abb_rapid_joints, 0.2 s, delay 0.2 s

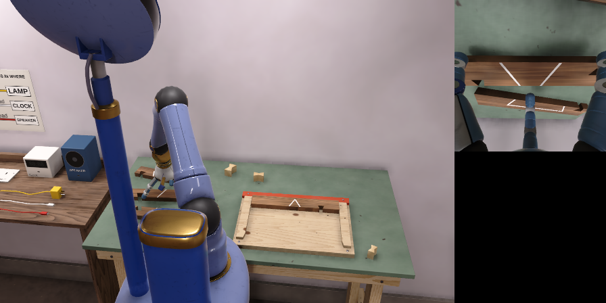R joints -27 42 4 103 -26 22 -11, 538 237 35, 28 2 -96, 42 89 15, 140, tips 0 -103 134, 92 54 132, -21 12 146. Torso joints 586. Base. Camera -867 -246 1051, 85 15 -50, 16 -99 -3
MoveAbsJ [-26.8,42.3,3.6,103.0,-26.1,21.5,-11.1], vmax, fine, tool0;
g_MoveTo 139.9;
Set_thumb [0.0,-103.0,134.0];
Set_index [92.0,53.7,132.0];
Set_middle [-21.1,12.1,146.3];
Set_torso [586.2];
Set_base [0.0,0.0,0.0];

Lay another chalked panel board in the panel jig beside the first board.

MoveAbsJ [-27.6,45.1,2.4,102.3,-26.7,19.3,-10.2], vmax, fine, tool0;
g_MoveTo 140.0;
Set_index [91.1,54.2,132.2];
Set_middle [-20.6,11.6,145.9];
Set_base [0.1,0.0,0.0];
